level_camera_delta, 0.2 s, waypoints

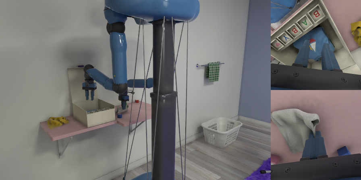R -111 505 1627, -4 100 6, 60 7 -79, 2. L -351 360 1417, -5 100 7, -99 -6 14, 30. Base. Camera 556, 0 21 98, 100 1 0

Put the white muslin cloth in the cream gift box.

R497483504503500503501 L500500500 B500500500
